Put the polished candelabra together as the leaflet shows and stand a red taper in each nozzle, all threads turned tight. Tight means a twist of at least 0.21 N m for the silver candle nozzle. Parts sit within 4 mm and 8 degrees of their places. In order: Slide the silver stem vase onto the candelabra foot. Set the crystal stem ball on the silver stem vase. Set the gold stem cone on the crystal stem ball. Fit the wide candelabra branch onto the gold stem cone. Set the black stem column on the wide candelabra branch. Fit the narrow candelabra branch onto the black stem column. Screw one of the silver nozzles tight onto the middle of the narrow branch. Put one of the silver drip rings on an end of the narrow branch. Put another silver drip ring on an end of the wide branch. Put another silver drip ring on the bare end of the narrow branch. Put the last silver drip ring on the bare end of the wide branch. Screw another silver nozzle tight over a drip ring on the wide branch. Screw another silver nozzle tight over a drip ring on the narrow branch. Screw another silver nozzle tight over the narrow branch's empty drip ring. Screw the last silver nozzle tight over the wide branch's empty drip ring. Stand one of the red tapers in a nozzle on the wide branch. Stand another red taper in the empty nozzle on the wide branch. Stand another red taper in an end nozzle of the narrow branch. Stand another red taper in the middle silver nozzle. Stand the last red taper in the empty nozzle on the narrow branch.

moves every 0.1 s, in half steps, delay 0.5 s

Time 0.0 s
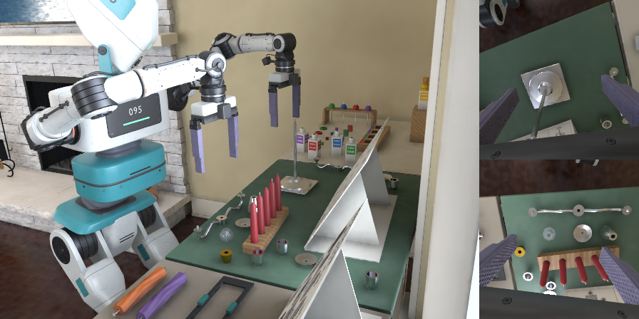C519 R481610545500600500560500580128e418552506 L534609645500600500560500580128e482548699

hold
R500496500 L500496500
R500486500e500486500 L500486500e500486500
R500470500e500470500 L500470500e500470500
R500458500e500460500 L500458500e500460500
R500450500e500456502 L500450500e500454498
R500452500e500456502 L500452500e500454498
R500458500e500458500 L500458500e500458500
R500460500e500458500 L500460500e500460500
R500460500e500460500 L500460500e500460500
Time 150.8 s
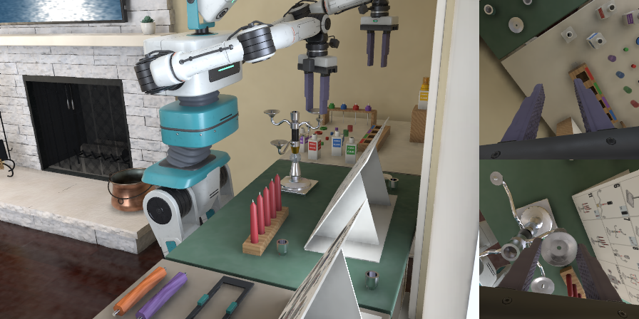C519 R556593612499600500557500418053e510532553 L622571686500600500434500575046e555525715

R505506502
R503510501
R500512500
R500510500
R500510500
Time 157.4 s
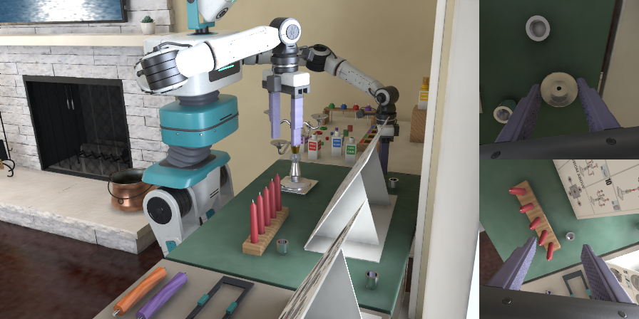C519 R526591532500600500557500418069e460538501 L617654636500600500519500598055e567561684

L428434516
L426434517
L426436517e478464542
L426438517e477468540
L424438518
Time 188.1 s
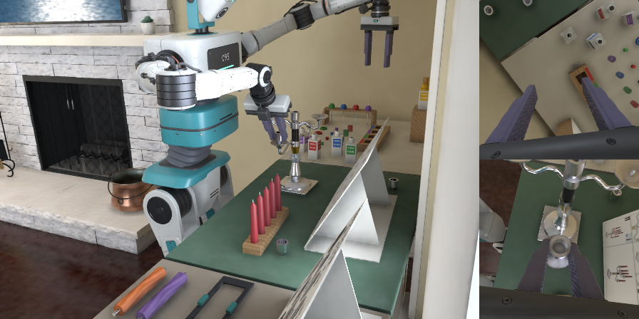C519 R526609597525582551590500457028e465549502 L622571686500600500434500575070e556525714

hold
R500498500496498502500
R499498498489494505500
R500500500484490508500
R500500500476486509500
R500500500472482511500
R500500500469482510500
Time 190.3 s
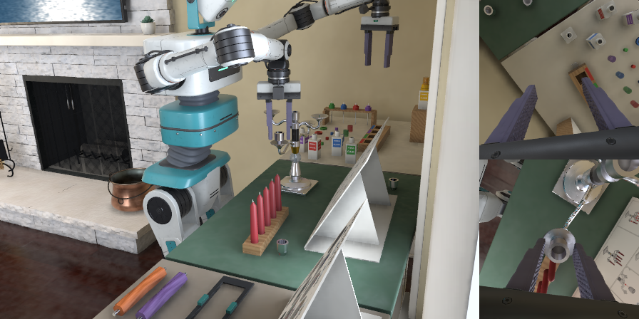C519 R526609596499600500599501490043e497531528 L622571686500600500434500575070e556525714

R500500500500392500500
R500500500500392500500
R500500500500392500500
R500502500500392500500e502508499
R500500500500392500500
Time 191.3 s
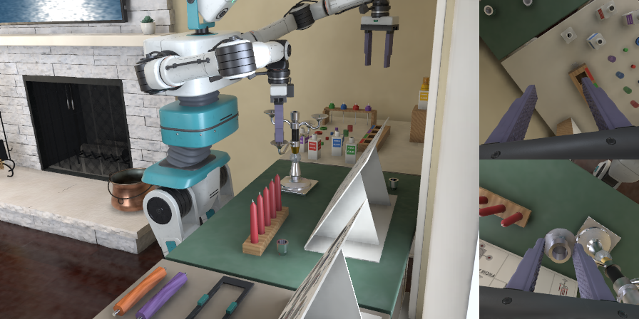C519 R526609596500600500497500600043e497538527 L622571686500600500434500575070e556525714

hold
R500500500500500500474
hold
hold
hold
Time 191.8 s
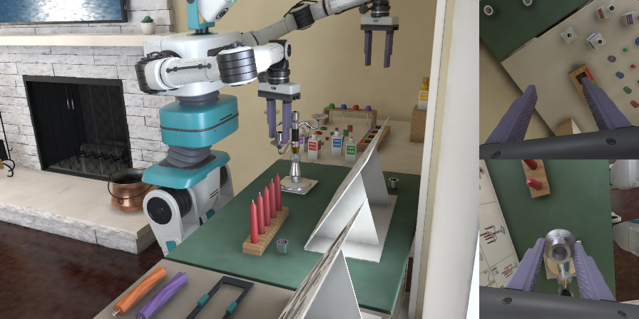C519 R526609596499600500426499568043e498541526 L622571686500600500434500575070e556525714

hold
hold
hold
hold
R502500499499548498500e498488501
R502500499499594498500
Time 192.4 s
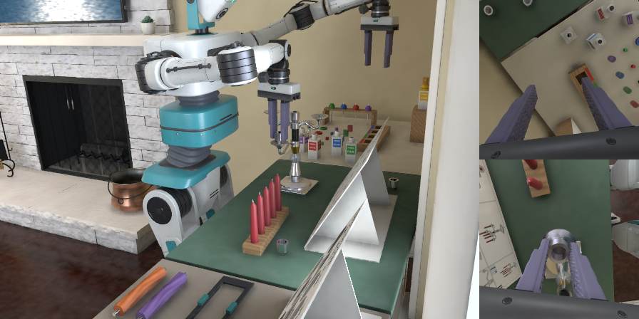C519 R525609597499600500426499567030e498541526 L622571686500600500434500575070e556525714

R502500499500608500500
R502500499500610500500
R502500499498610501500e499482503
R502500499498610501500
R501500497500610500500
R501500497500610500500e495478503
R501500497498610501500
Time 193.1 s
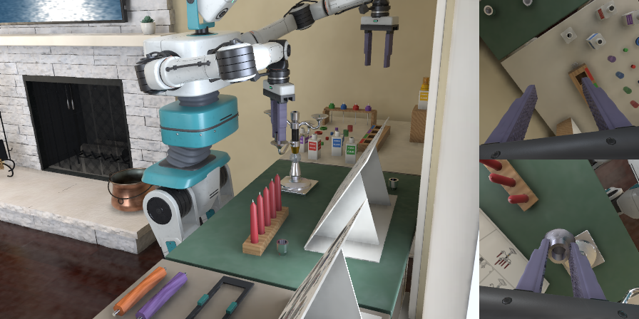C519 R525609597500600501473499596030e498539526 L622571686500600500434500575070e556525714

R501500497498610501500
R501500497498610501500
R501500497498610501500
R501500497498610501500
R501500497498610501500e498480505
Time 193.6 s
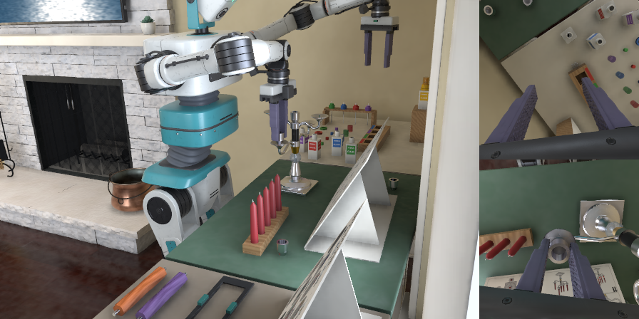C519 R525609597500600501570500572030e497535527 L622571686500600500434500575070e556525714

R501500497501610502500
R501500497500610500500e494474507
R501500497500610500500
R501500497500610500500
R499500498498610501500
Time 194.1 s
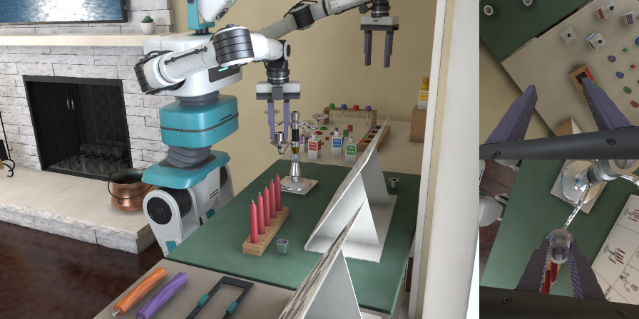C519 R526609597500600500597500475030e496530528 L622571686500600500434500575070e556525714

R499500498499610503500e494472512
R499500498500610500500
R501500497500608500500
R499502498498608501500
R499502498498610501500
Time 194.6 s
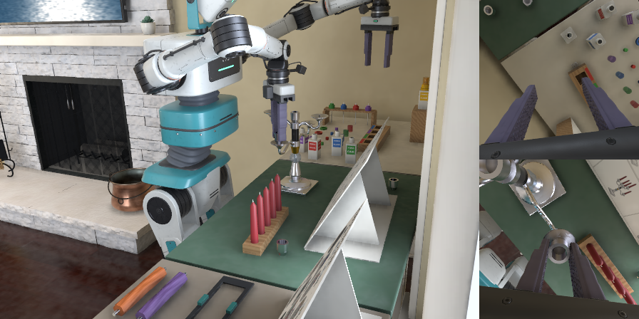C519 R526609597500600500527500404030e495524530 L622571686500600500434500575070e556525714

R499502498500610500500e491466519
R500502500500602500511
R502500499498562501500
R502500499498522501500
R502500499500504500500
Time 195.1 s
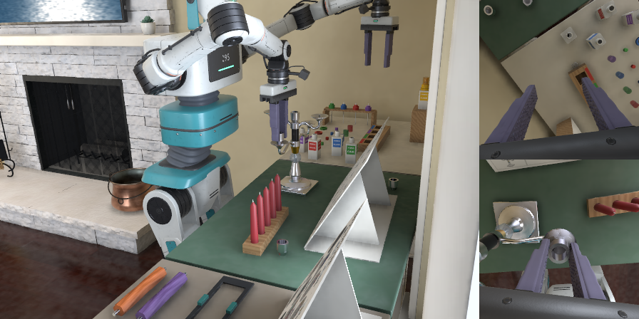C519 R526609597500600500430500428030e493517533 L622571686500600500434500575070e556525714

hold
hold
R498500501500492500500
R498500501500456500500
R500500500500416500500
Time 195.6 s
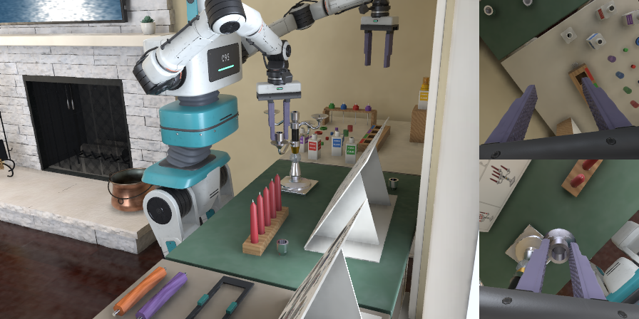C519 R526609596500600500400500491031e492511537 L622571686500600500434500575070e556525714

R500500500500400500500
R500502500500398500500
R500502500500398500500
R500500500500398500500
R500500500500398500500
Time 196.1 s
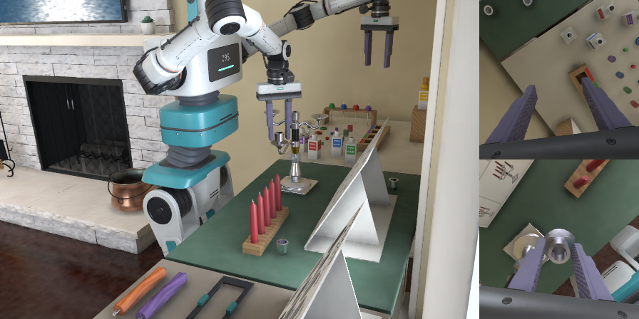C519 R526609596500600500403500477041e492512536 L622571686500600500434500575070e556525714

R500500500500398500500e503516492
R500500500502398499500
R500500500500398500500
R500500500500398500500
R500500500500398500500
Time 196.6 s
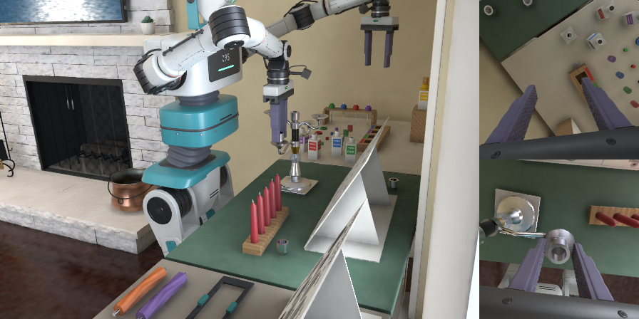C519 R526609596500600500465500406041e495521531 L622571686500600500434500575070e556525714

R500500500500398500500
R500500500500398500500e502514495
R500500500500398500500
R500500500500398500500
R500500500500398500500
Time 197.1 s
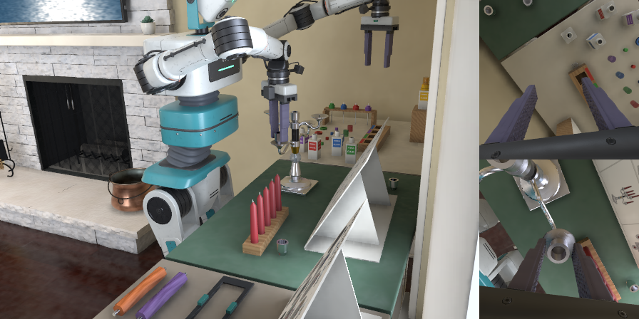C519 R526609596500600500558500419041e496527529 L622571686500600500434500575070e556525714

R500502500500398500500
R500500500500398500500e501510497
R500500500500398500500
R500500500500398500500
R500500500500398500500
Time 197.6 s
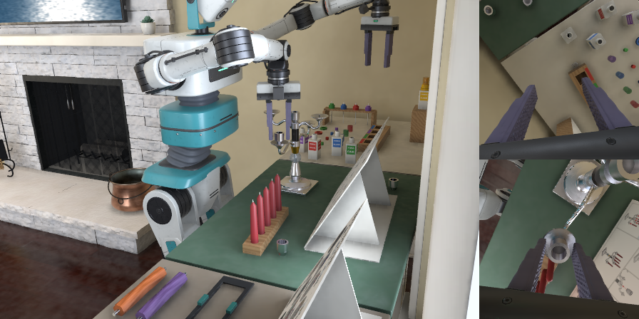C519 R526609596500600500600500503041e497532528 L622571686500600500434500575070e556525714

R500500500500398500500
R500500500500398500500e502508499
R500500500500398500500
R500500500500404500500
R500500500500442500500
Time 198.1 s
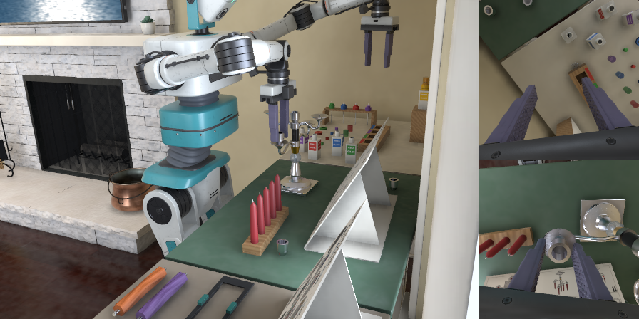C519 R526609596500600500553500585041e497536527 L622571686500600500434500575070e556525714

R500500500500480500500
hold
R500500500500500500476
hold
hold
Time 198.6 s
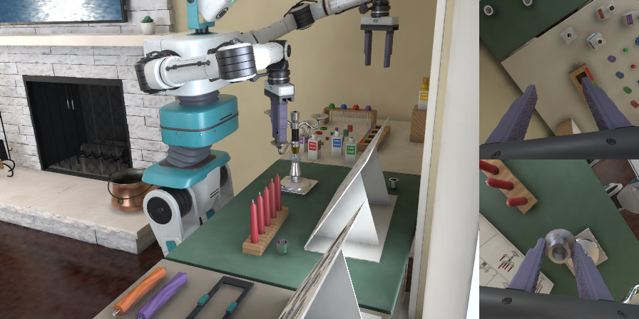C519 R526609596500600500461499592041e498540526 L622571686500600500434500575070e556525714

hold
hold
hold
hold
hold
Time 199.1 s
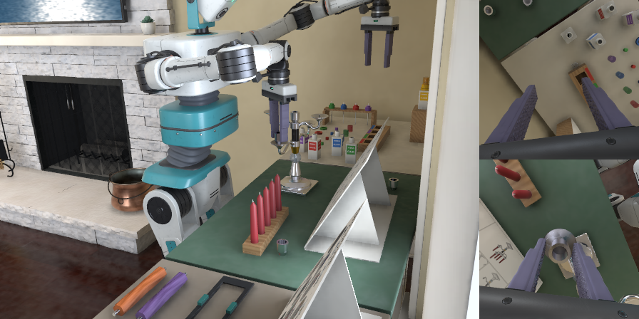C519 R526609596500600501453499588031e498540526 L622571686500600500434500575070e556525714

R502500499500548500500
R502500499500594500500
R502500499500608500500e496480502
R501502497500610500500
R501502497500610500500
R501502497500610500500
R502502499501612502500
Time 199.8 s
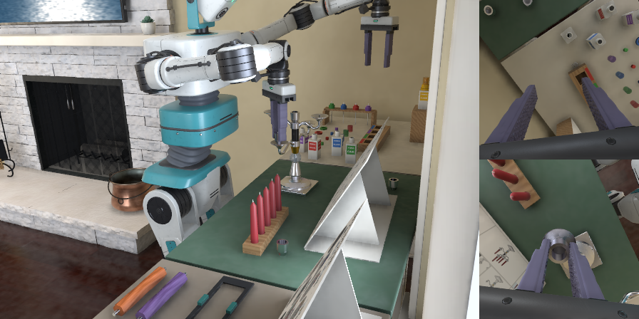C519 R526609597500600500466500594028e498540526 L622571686500600500434500575070e556525714

R502502499501612502500e497482504
R501502497500610500500
R501502497500610500500
R499502498500610500500
R499502498500610500500
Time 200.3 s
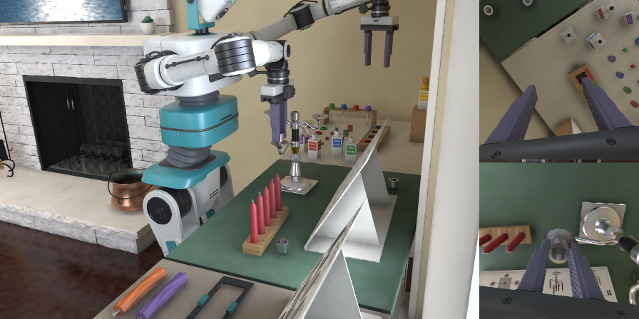C519 R526609597500600500563500577028e497536527 L622571686500600500434500575070e556525714

R499502498500610500500e496476506
R499502498501612502500
R499502498501612502500
R500502500501610502500
R500502500501610502500e495474509
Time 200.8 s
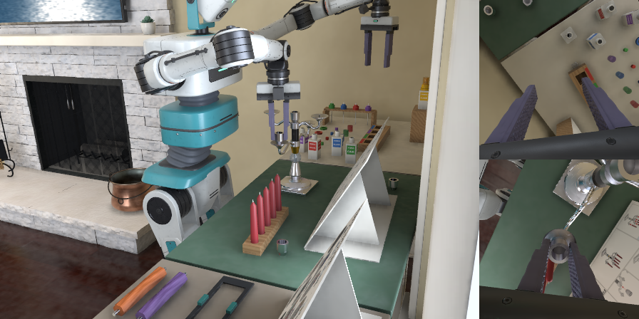C519 R526609597500600500599500484028e496531528 L622571686500600500434500575070e556525714

R499502498501610502500
R499502498501610502500
R499502498501610502500
R500502500501608502500
R500502500500608500500e493472514
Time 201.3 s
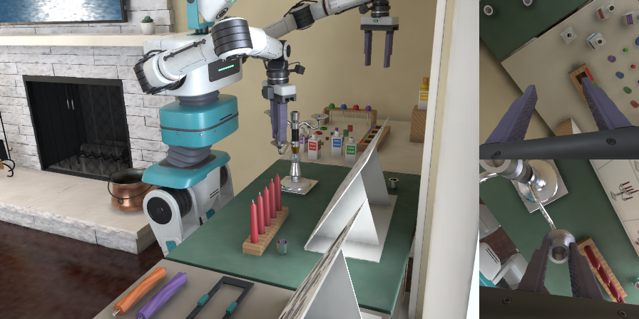C519 R526610597500600500535500406028e495526529 L622571686500600500434500575070e556525714

R500502500500610500500
R500502500500602500513
R499502498500562500500
R502502499500522500500
hold
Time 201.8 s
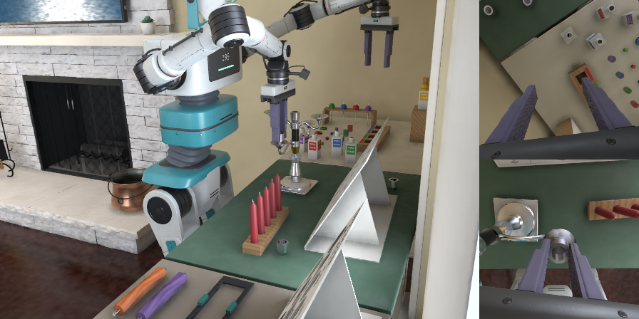C519 R526610596500600500436500423028e494519532 L622571686500600500434500575070e556525714

R500502500
R500500500
R500498500500492500500
R500500500500452500500
R500500500500412500500
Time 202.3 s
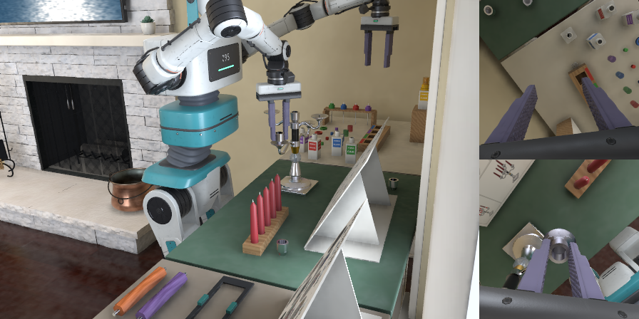C519 R526609596500600500401500483036e493513535 L622571686500600500434500575070e556525714

R500500500500394500500e505524487
R500500500500392500500
R500500500500392500500
R500500500500390500500
R500500500500390500500
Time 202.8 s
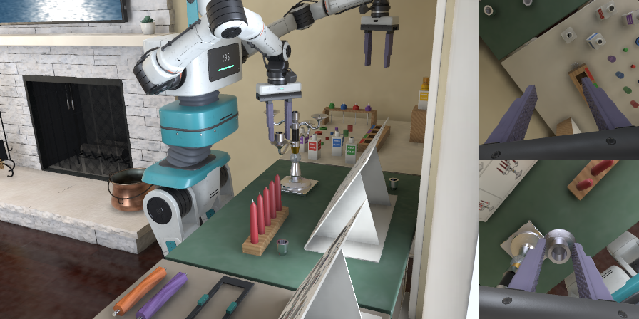C519 R526610596500600500405500468041e493515535 L622571686500600500434500575070e556525714

R500500500500392500500
R500500500500392500500e503518492
R500502500500390500500
R500500500500390500500
R500500500500392500500
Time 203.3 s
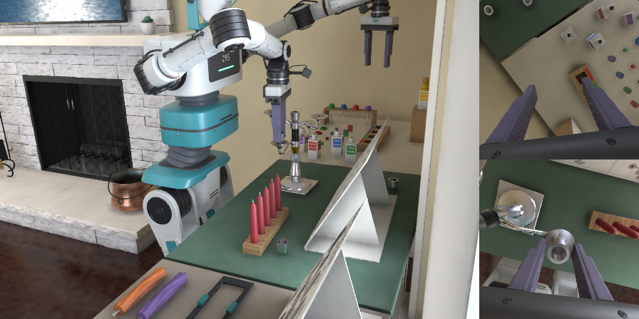C519 R526610596500600500479500402041e495522531 L622571686500600500434500575070e556525714

R500500500501392502500e502514495
R500502500501390502500
R500500500500390500500
R500500500500392500500
R500500500500392500500
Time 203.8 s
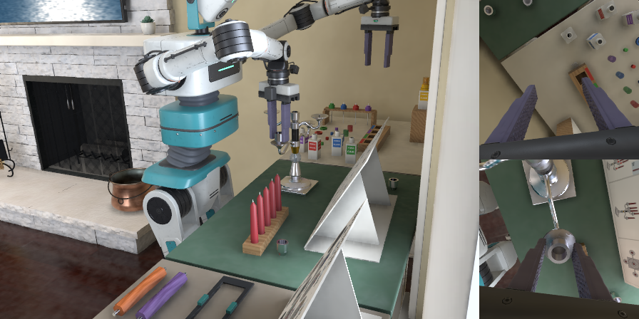C519 R526610596500600500574500433041e496528529 L622571686500600500434500575070e556525714

R500500500500390500500
R500500500502390499500e501512497
R500500500500392500500
R500500500500392500500
R500500500500390500500
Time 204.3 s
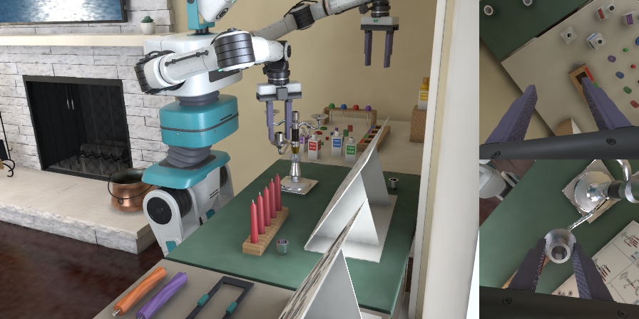C519 R526610596500600500595500531041e497534527 L622571686500600500434500575070e556525714

R500500500500390500500
R500500500500392500500e502510499
R500500500500392500500
R500500500500398500500
R500502500500436500500
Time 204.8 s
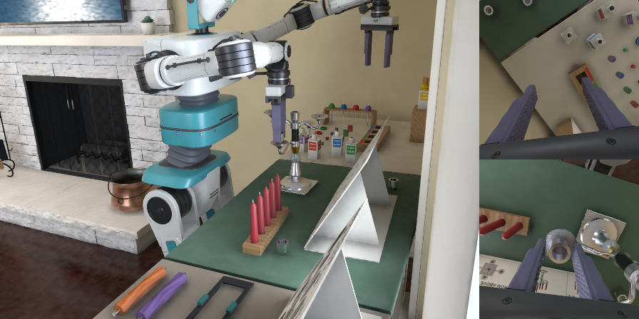C519 R526610596500600500521500598041e498538527 L622571686500600500434500575070e556525714

hold
hold
R500500500500500500476
hold
hold
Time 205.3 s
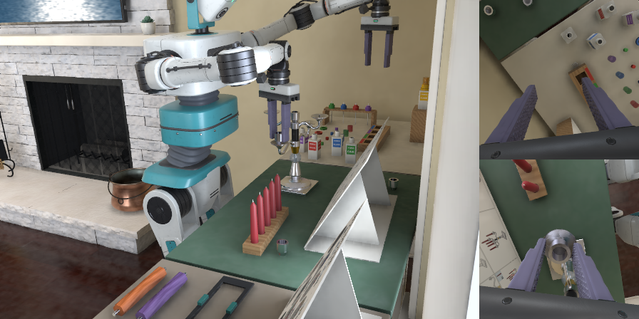C519 R526610596499600500427499569041e498542526 L622571686500600500434500575070e556525714

hold
hold
hold
hold
hold
R502500499499546498500e498488501
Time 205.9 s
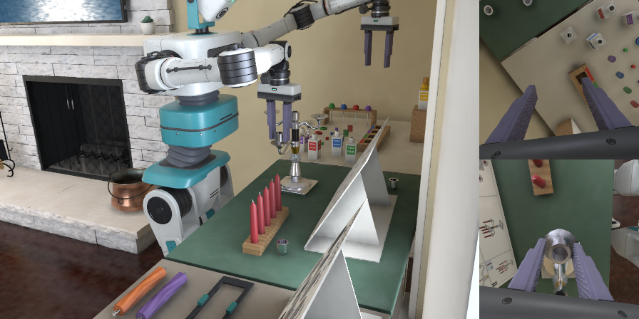C519 R526610596499600500421499561040e498542526 L622571686500600500434500575070e556525714

R502500499499594498500
R502500499500610500500
R502500499500610500500
R502500499498608501500e499482503
R502500499498608501500
R502500499498610501500
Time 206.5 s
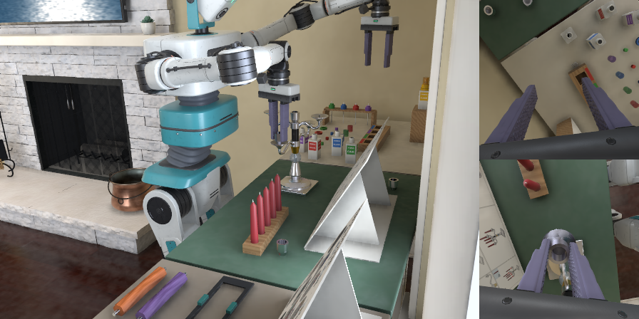C519 R525610596500600500438499579028e498541526 L622571686500600500434500575070e556525714

R501500497498610501500
R501500497498610501500e497480504
R501500497498610501500
R501500497498610501500
R501500497498610501500
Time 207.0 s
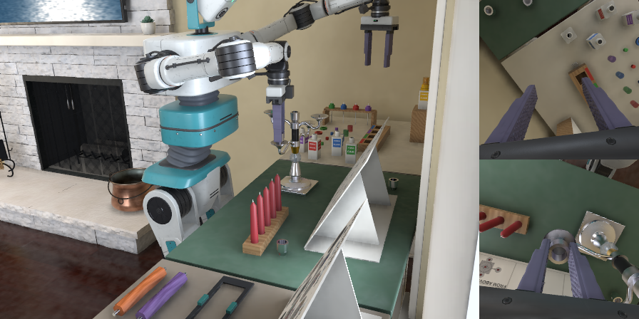C519 R525610597500600501537499593028e497538527 L622571686500600500434500575070e556525714

R501500497499610503500e498478505
R499500498501608502500
R499500498500608500500
R499500498501610502500
R499500498501610502500
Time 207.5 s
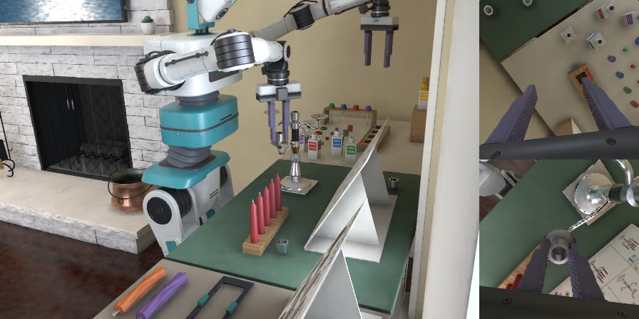C519 R526610597500600500599500514028e497534527 L622571686500600500434500575070e556525714

R499500498501610502500e495476509
R499500498501610502500
R499500498501608502500
R499500498501608502500
R499500498501610502500e494474512
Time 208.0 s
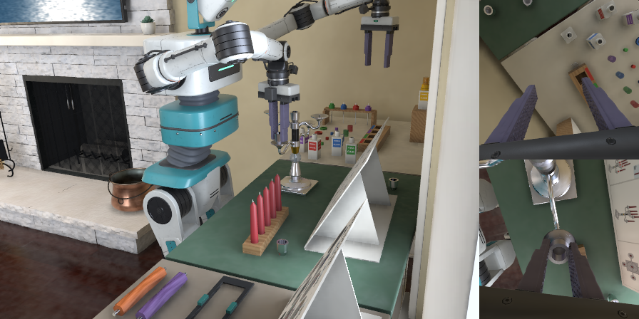C519 R526610597500600500562500421028e496529529 L622571686500600500434500575070e556525714

R499500498500610500500
R500500500500610500500
R500500500500610500500
R500500500500602500513
R500500500500562500500
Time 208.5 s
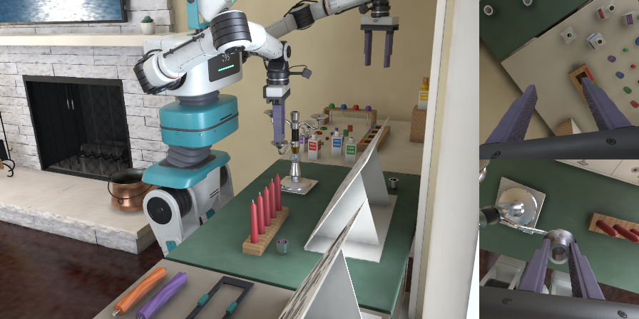C519 R526610596500600500463500407028e495522531 L622571686500600500434500575070e556525714

R500500500500520500500
hold
hold
hold
R500500500500492500500
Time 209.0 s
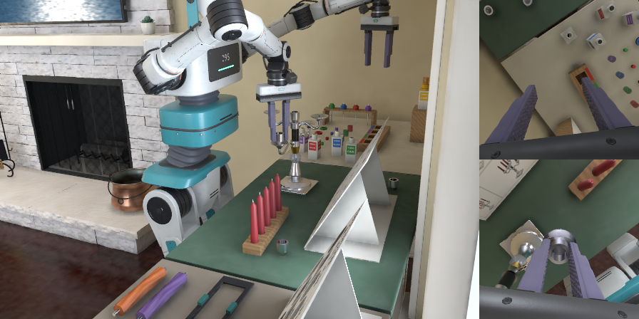C519 R526610596500600500402500479028e493515534 L622571686500600500434500575070e556525714

R500500500500456500500
R500500500500418500500
R500500500500402500500e504520489
R500500500500398500500
R500500500500398500500
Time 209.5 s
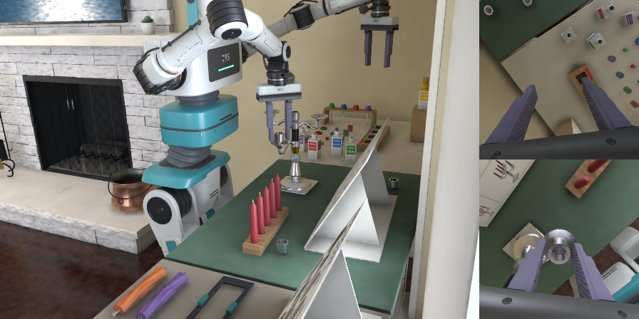C519 R526610596500600500402500482041e493514535 L622571686500600500434500575070e556525714

R499500498500398500500
R500500500500398500500
R501500502500398500500
R500500500500398500500e504516494
R499500498500398500500
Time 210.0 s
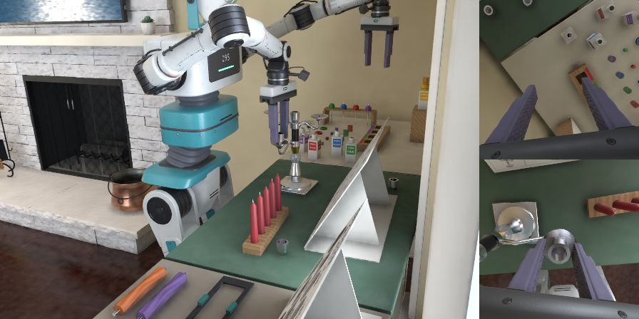C519 R526610596500600500446500416041e494519532 L622571686500600500434500575070e556525714

R500500500500398500500
R500500500500398500500
R502500499502398499500
R500502500500398500500
R500500500500398500500e504514498
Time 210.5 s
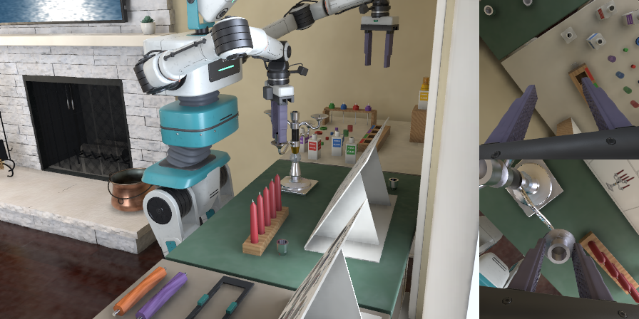C519 R526610596500600500539500408041e496526530 L622571686500600500434500575070e556525714

R498500501500398500500
R500500500500398500500
R500500500500398500500
R500500500500398500500e502510499
R500500500500398500500
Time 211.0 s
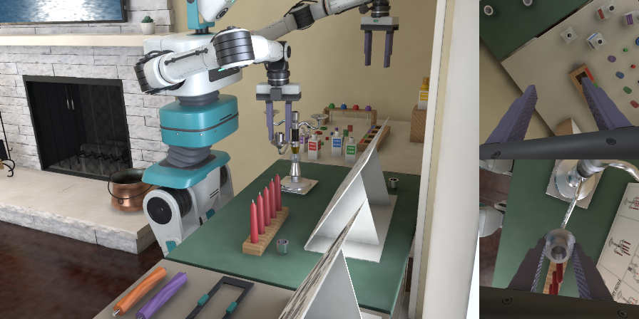C519 R526610596500600500598500482041e497532528 L622571686500600500434500575070e556525714

R500500500500398500500
R500500500500398500500
R500500500500398500500
R500500500500404500500e500504500
R500500500500442500500
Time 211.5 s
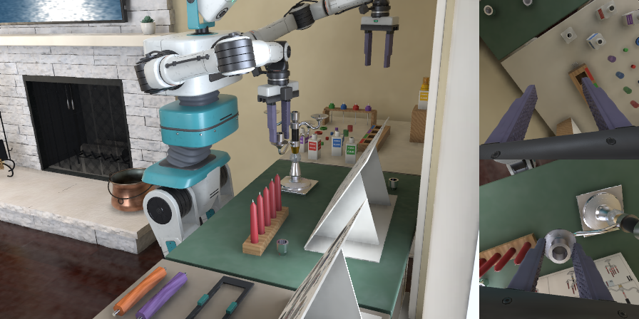C519 R526610596500600500570500571041e497536527 L622571686500600500434500575070e556525714

R500500500500480500500
hold
R500500500500500500476
hold
hold
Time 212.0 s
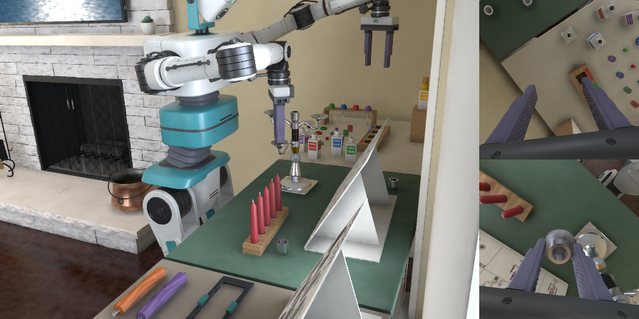C519 R526610596500600500486500599041e498539526 L622571686500600500434500575070e556525714

hold
hold
hold
hold
hold
R502500499500548500500
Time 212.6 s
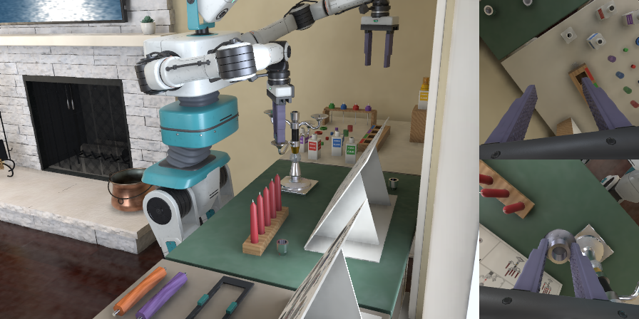C519 R526610596500600501482499598028e497539526 L622571686500600500434500575070e556525714

R502500499498594501500
R502502499498608501500
R502502499498608501500
R499502498498610501500
R499502498498610501500e499482503
R499502498498610501500
R499502498498610501500
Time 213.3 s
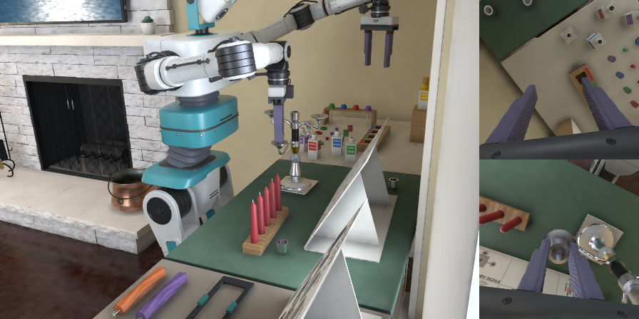C519 R526610597500600501527500596028e497538527 L622571686500600500434500575070e556525714

R499502498501608502500e496478506
R499502498501608502500
R499502498499610503500
R499502498501610502500
R499502498501608502500
